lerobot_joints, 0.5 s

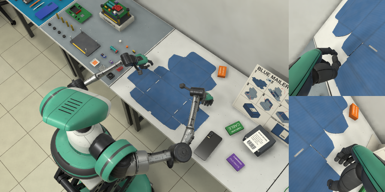R joints 72 33 -58 70 50 -80 20, 634 -224 56, -26 -16 -95, 95 10 -28, 50, tips 15 14 124, 21 79 126, 4 79 125, -12 80 122, -28 83 109. L joints 41 28 -27 96 23 -80 17, 603 209 48, 1 11 -99, -99 13 1, 0, tips 33 -78 95, 29 -110 121, 5 -40 64, -10 -37 59, -22 -38 54. Torso joints 229. Base. Camera -102 -658 1699, 30 38 -87, 70 -71 -7
{"right_j1.pos": 72.0, "right_j2.pos": 32.9, "right_j3.pos": -58.5, "right_j4.pos": 70.3, "right_j5.pos": 50.0, "right_j6.pos": -80.3, "right_j7.pos": 20.5, "right_grip.pos": 52, "right_thumb_x.pos": 15.3, "right_thumb_y.pos": 13.9, "right_thumb_z.pos": 124.4, "right_index_x.pos": 20.9, "right_index_y.pos": 78.9, "right_index_z.pos": 125.5, "right_middle_x.pos": 4.1, "right_middle_y.pos": 79.5, "right_middle_z.pos": 125.4, "right_ring_x.pos": -12.4, "right_ring_y.pos": 80.1, "right_ring_z.pos": 121.7, "right_little_x.pos": -27.9, "right_little_y.pos": 82.5, "right_little_z.pos": 109.3, "left_j1.pos": 41.3, "left_j2.pos": 28.1, "left_j3.pos": -26.8, "left_j4.pos": 95.7, "left_j5.pos": 22.6, "left_j6.pos": -79.8, "left_j7.pos": 17.0, "left_grip.pos": 0, "left_thumb_x.pos": 33.1, "left_thumb_y.pos": -78.2, "left_thumb_z.pos": 94.8, "left_index_x.pos": 28.9, "left_index_y.pos": -110.1, "left_index_z.pos": 120.9, "left_middle_x.pos": 5.4, "left_middle_y.pos": -40.2, "left_middle_z.pos": 64.2, "left_ring_x.pos": -9.7, "left_ring_y.pos": -37.4, "left_ring_z.pos": 58.7, "left_little_x.pos": -21.7, "left_little_y.pos": -37.7, "left_little_z.pos": 54.5, "t1.pos": 228.7, "forward.pos": 0.0, "left.pos": 0.0, "turn_left.pos": 0.0}

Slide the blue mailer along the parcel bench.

{"right_j1.pos": 69.2, "right_j2.pos": 32.1, "right_j3.pos": -59.1, "right_j4.pos": 68.4, "right_j5.pos": 48.5, "right_j6.pos": -76.6, "right_j7.pos": 20.5, "right_grip.pos": 53, "right_thumb_x.pos": 15.3, "right_thumb_y.pos": 13.6, "right_thumb_z.pos": 124.4, "right_index_x.pos": 20.9, "right_index_y.pos": 78.1, "right_index_z.pos": 125.5, "right_middle_x.pos": 4.1, "right_middle_y.pos": 79.3, "right_middle_z.pos": 125.4, "right_ring_x.pos": -12.4, "right_ring_y.pos": 79.9, "right_ring_z.pos": 121.7, "right_little_x.pos": -27.9, "right_little_y.pos": 82.4, "right_little_z.pos": 109.3, "left_j1.pos": 38.6, "left_j2.pos": 27.6, "left_j3.pos": -27.6, "left_j4.pos": 93.3, "left_j5.pos": 20.8, "left_j6.pos": -74.8, "left_j7.pos": 17.4, "left_grip.pos": 0, "left_thumb_x.pos": 33.5, "left_thumb_y.pos": -78.4, "left_thumb_z.pos": 94.1, "left_index_x.pos": 28.9, "left_index_y.pos": -110.1, "left_index_z.pos": 120.9, "left_middle_x.pos": 5.3, "left_middle_y.pos": -39.9, "left_middle_z.pos": 64.5, "left_ring_x.pos": -9.7, "left_ring_y.pos": -37.5, "left_ring_z.pos": 58.6, "left_little_x.pos": -21.6, "left_little_y.pos": -38.0, "left_little_z.pos": 54.0, "t1.pos": 228.6, "forward.pos": 0.0, "left.pos": 0.0, "turn_left.pos": 0.0}
